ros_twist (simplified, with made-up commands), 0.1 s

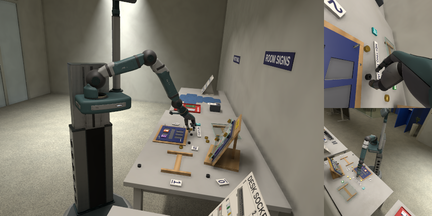R 247 616 40, 33 4 -94, -12 99 0, 17, tips 15 24 124, 16 69 125, 7 43 74. Base. Camera 1313 -355 606, -80 53 -28, 54 84 5

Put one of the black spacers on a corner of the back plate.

twist: {linear: {x: 0.011, y: 0.006, z: -0.027}, angular: {x: -0.01, y: 0.50, z: -0.66}}
gripper: {position: 0.017}
thumb: {thumb_x: 0.000, thumb_y: 0.000, thumb_z: 0.000}
index: {index_x: 0.000, index_y: 0.000, index_z: 0.000}
middle: {middle_x: 0.000, middle_y: 0.000, middle_z: 0.000}
cmd_vel: {linear: {x: 0.000, y: 0.000}, angular: {z: 0.00}}
